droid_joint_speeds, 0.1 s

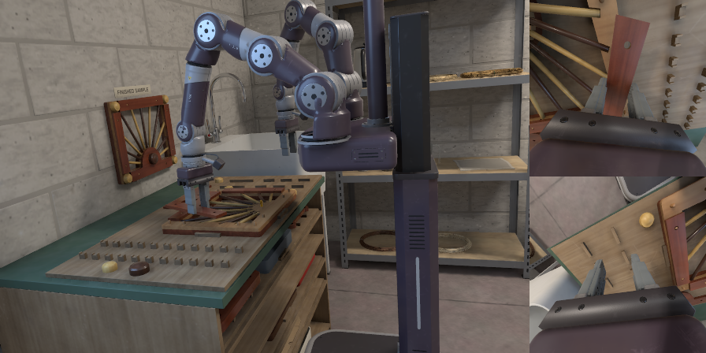R joints 32 5 40 117 -1 18 -14, 286 -329 156, -1 0 -100, 29 96 0, 47. L joints -7 49 1 112 -6 16 -11, 446 150 90, 3 3 -100, 40 91 4, 39. Torso joints 698. Base. Camera -120 1217 435, 31 -92 -22, -95 -29 -10

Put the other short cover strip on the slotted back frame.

[0.00, 0.00, 0.00, 0.00, 0.00, 0.00, 0.00, 0.50, -0.03, -0.23, 0.24, 0.38, -0.29, -0.32, 1.29, 1.00, 0.000, 0.000, 0.000, 0.00]
